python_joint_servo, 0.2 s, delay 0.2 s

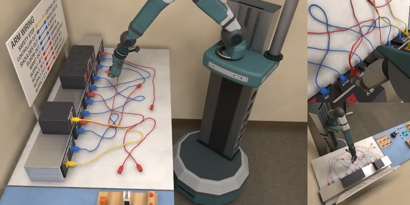R joints 47 39 103 9 -103, 439 -457 969, -9 -76 -64, 66 44 -61, 2, tips 14 35 124, 16 59 126, 7 45 63. Torso joints 717. Base. Camera 1208 478 1814, -58 -48 -66, -65 76 1
arm.servo_j([0.817, 0.688, 1.804, 0.158, -1.794])
arm.gripper.move(0.002)
arm.move_thumb(0.014, 0.035, 0.124)
arm.move_index(0.016, 0.059, 0.126)
arm.move_middle(0.007, 0.045, 0.063)
torso.move(0.717)
base.move(0.000, 0.000, 0.000)

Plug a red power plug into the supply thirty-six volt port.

arm.servo_j([0.850, 0.729, 1.595, 0.433, -2.001])
arm.gripper.move(0.000)
arm.move_thumb(0.020, 0.067, 0.109)
arm.move_index(0.022, 0.026, 0.109)
arm.move_middle(0.007, 0.044, 0.063)
